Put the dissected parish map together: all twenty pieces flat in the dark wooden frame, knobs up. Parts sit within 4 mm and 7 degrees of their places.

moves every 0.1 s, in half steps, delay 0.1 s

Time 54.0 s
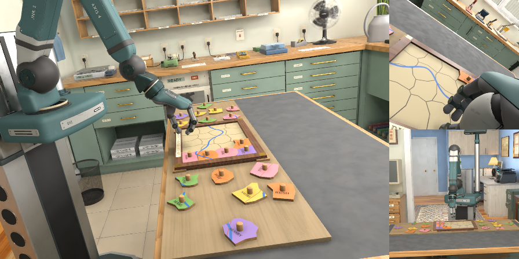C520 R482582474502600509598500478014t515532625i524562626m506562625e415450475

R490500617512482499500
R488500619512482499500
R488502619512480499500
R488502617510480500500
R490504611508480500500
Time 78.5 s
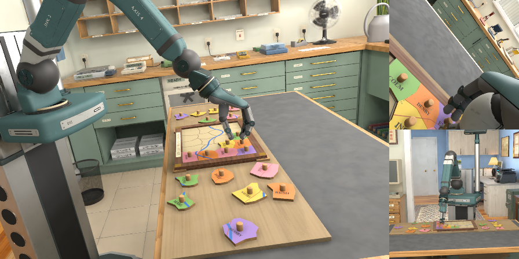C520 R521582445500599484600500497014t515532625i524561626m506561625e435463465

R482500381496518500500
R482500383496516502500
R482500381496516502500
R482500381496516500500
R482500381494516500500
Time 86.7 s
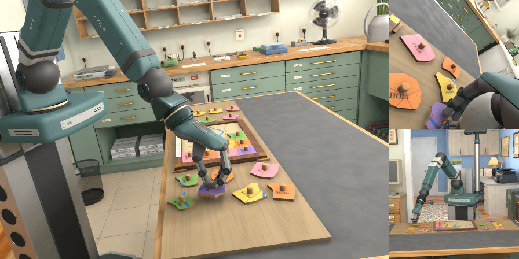C520 R500585397494599484593500463005t516536624i524555625m506557625e429466445

R502462580506496498500i500499500m500497499
R503482600510496498500
R503496608512496497500
R503500610512498495500
R504500612514498495500
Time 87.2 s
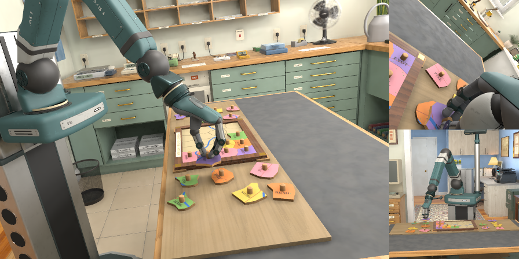C520 R500578420497600491594500466005t516536624i524555625m507557625e424458455

R504500614514498495500
R506500614514496495500
R504502612512494497500
R505508604510492498500
R504518590508490498500
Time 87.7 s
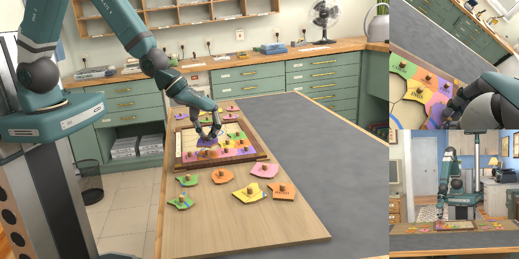C520 R500578448501600502595500470005t516536624i524555625m507557625e422454465

R503530556
R501532526
R502522508
hold
R500500502
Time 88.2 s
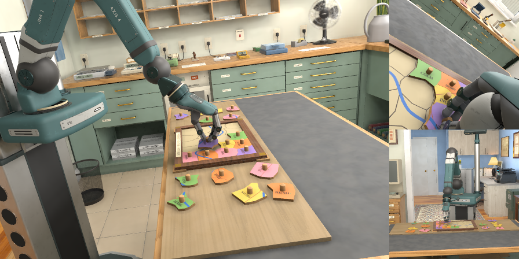C520 R501584458501600505596500473005t516536624i524555625m507557625e427456469

hold
R500500500
R502502502498496500500
R502504504496494500500
R502508502
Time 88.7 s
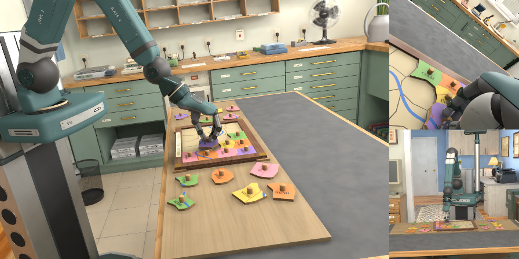C520 R501585458501600504597500475005t516536624i524555625m507557625e427457469

R500512500
R500516502500498500500
R500514506
R502510504
hold
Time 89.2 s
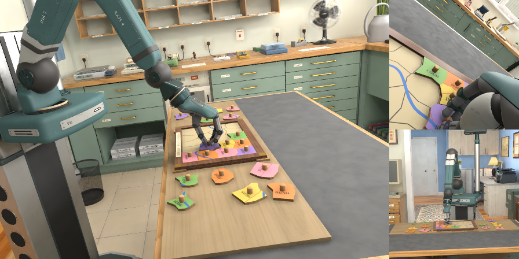C520 R501588459501600503597500477005t516536624i524555625m507556625e429458469

R502502498
R502500496
R504500494500502500500
R506500494
R506500494
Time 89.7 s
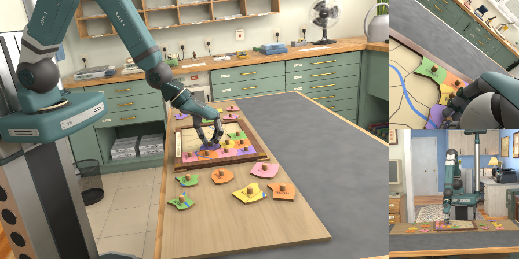C520 R502588458501600503597500476004t516536624i524555625m507556625e430459468

R504500494
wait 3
Rt500502500m500499500
Rt501500500m500499500
Rt500498500i500502500m500502500
R500498500t500496500i500504500m500504500
R500482498
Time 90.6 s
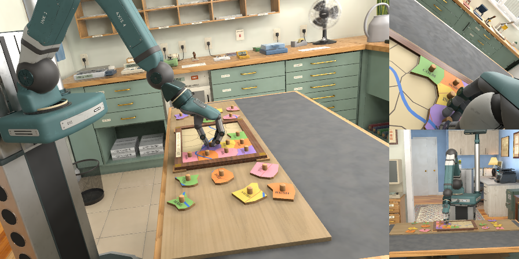C520 R503588457501600503597500476007t516534625i524556625m507557625e431459468

R501464490498500502500t500499500i500503500m500503500
R502466460496502502500i500502501
R506476428494506502500t499500500
R509490405490506502500i500501500
R507496398488504505500i500501500
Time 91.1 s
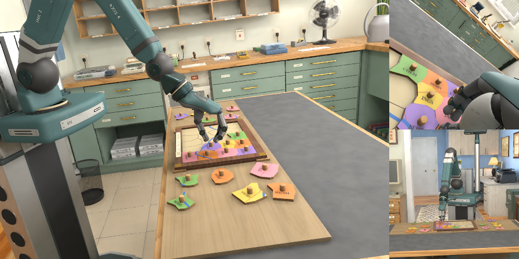C520 R504582447500600499596500473013t515532625i524560626m507561625e427457466

R507500394486502505500
R507500394486502503500
R505506402488502503500
R504512416492502502500
R501520444494502502500
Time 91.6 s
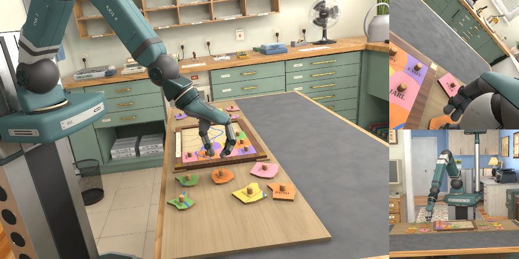C520 R506582422496599489596500471014t515532625i524561626m507561625e429461457

R500522470
R500516490
hold
hold
hold
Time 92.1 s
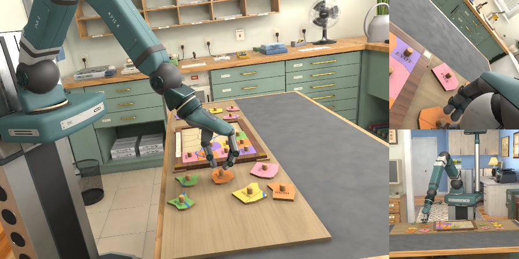C520 R506586416496599487596500471014t515532625i524561626m507561625e431464452

R500510498
R500518498t500506500i500494500m500495500
R500522498
R500518500500502498500t500506500i500494500m500495500
R500512500i500493500m500495500
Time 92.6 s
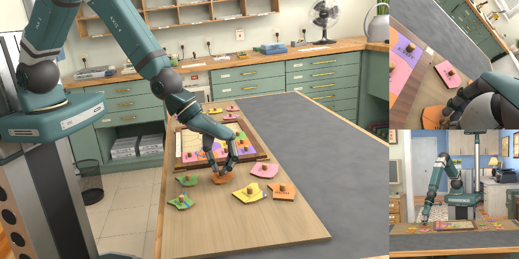C520 R506589416496599487596500471005t515536625i524557626m507557625e433466451

R500506500500500500500t500504499i499498499m500499499
Rt501506498i499498498m500498498
Rt501505498
hold
R500496500
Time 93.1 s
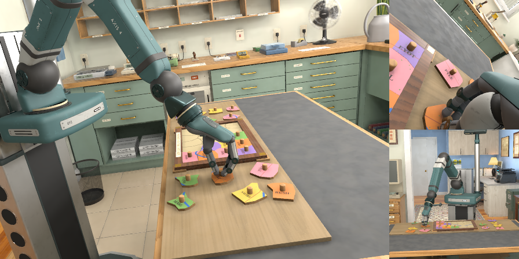C520 R507590416496599487595500470004t515536625i524555625m507556625e434467451

R500478500
R500458504
R499444524502498500500
R501442550504496500500
R502460578506494498500
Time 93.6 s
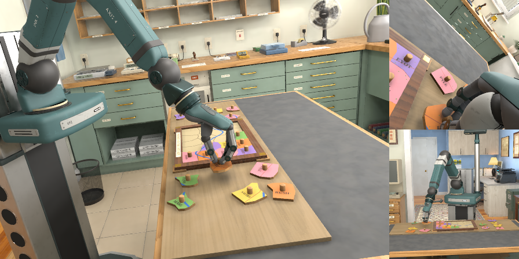C520 R506582419496599488596500471004t515536625i524556625m507556625e430462454

R503482598510496498500
R503496608512496497500
R503500610514498497500
R503500610514498495500
R506500612516498495500
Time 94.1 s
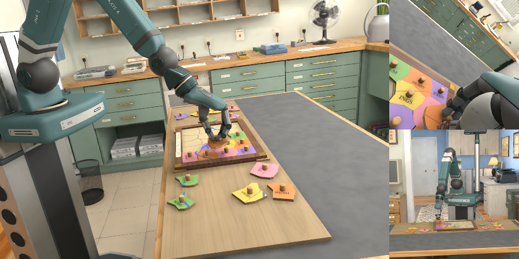C520 R506578444499600498597500475004t515536625i524556625m507556625e426457464

R506500614514496497500
R504504612514494497500
R503514598510492498500
R502524580508492498500
R502534550504494500500
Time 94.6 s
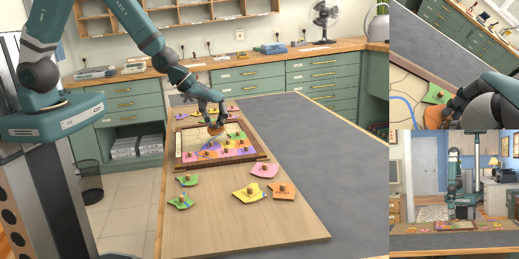C520 R507580471502600508598500479004t515536625i524556625m507556625e426455473

R501536522
R500528508
R500520504
R500516504
R502514506
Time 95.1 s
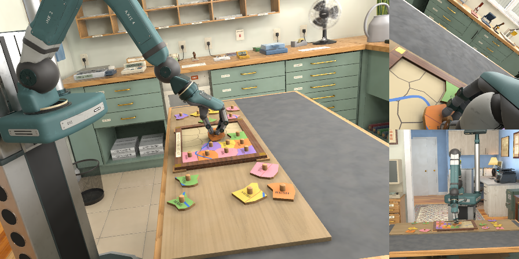C520 R507587475502600509598500481004t515537625i524556625m507556625e431459475

hold
R500504502500500500500
Rm500499500
hold
Rt500504499i500499500
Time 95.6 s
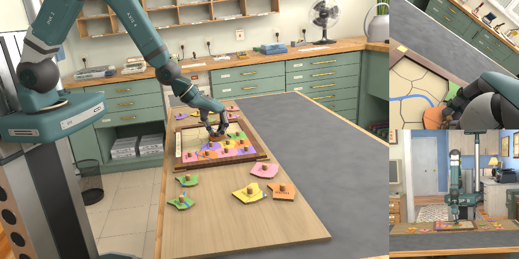C520 R507588476502600509598500481004t515536625i524556625m507556625e433460475

R500500500500498500500t500501500m500499500
R500500500498498500500t500499500i500501500m500501500
Rt500497500i500503500m500503500
R500498500498498500500t500496500i500504500m500505500
R500498500494492500500
R500498502488484503500i500503500m500502500
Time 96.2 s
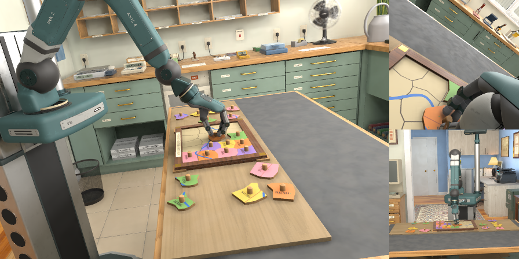C520 R507588476502600508599500484011t515533625i524559626m507560625e433460475

R500500504484476503500
R500500504482474501500
R500500504480472499500
R500500504480472499500t500507500i499494500m500495500
R500500502482474499500
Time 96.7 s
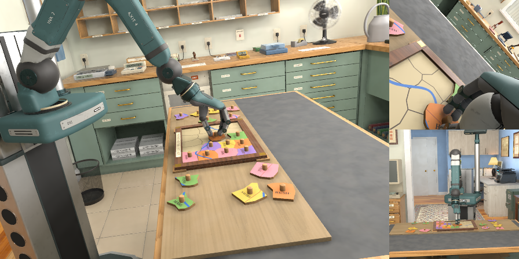C520 R507588476501600493600499506014t515532625i524561626m507561625e433460476

R498502502486478499500t500507500i500493500m500495500
R498502502492488500500t500501499i500498499m500495500
Rt500505498i499497498m499499499
Rt500506498m499499499
R500500500500500500500
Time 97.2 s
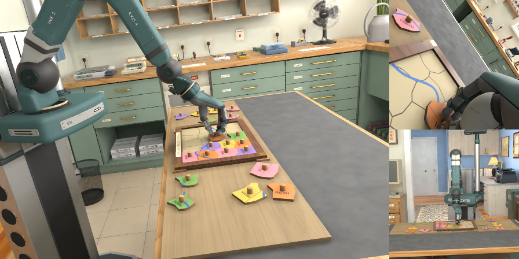C520 R507588476503599484598500518005t515536625i524556625m506556625e433460477

R500500500i500497500
R500496500
R500478500
R500460498500502500500
R504458492506512500500
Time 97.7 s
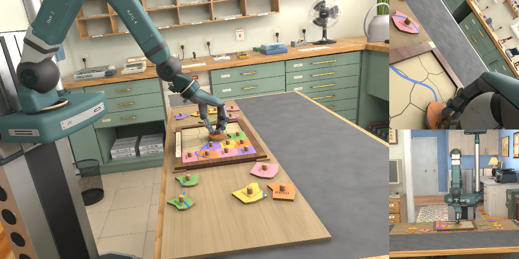C520 R507586476503599484598500518004t515537625i524556626m506557626e432459477

R507470488514522501500
R511486483518528501500
R511494483520532501500
R509500484520530501500
R509504486516526499500
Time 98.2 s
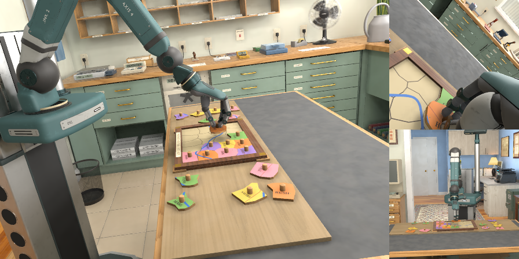C520 R509580474500600498600500496004t515538625i524556626m506557626e428457476

R505516490510516498500
R502526494
R500522498500502500500
Rm500498499
hold
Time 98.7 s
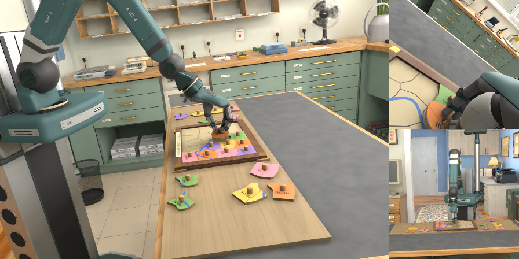C520 R510585472501600504599500486004t515538625i524556626m506557626e431459474

hold
R500500500502502500500
R500504500
R500508500
R500512502
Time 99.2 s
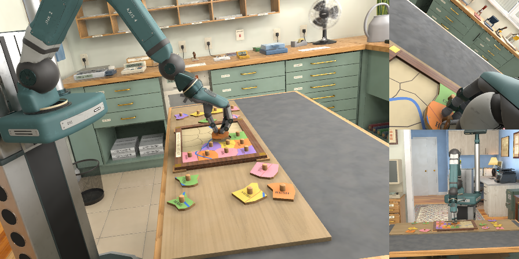C520 R510585472501600505599500485003t515538625i524556626m506557625e432459474

R500514504
R500514504
R500510502
R500506500
R500502498
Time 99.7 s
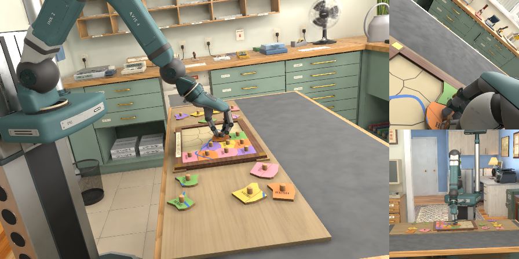C520 R510588473501600505599500486003t515538625i524556626m506557625e434461474

R502500496
R504500494500502500500
R506500492
R506500494500502500500
R504500494
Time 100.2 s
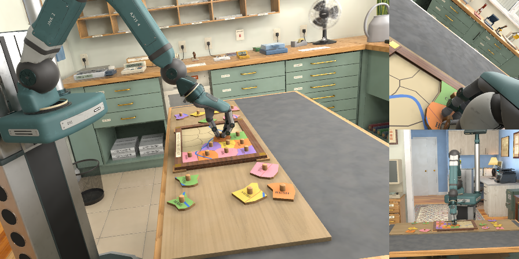C520 R511588472501600505599500485003t515538625i524556626m506556625e434461474

hold
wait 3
Rt501502499i499498499m500499499
Rt500501500i500499500m500499500
Rt500498500i500502500m500502500
R500496500500498500500t500496500i500505500m500505500
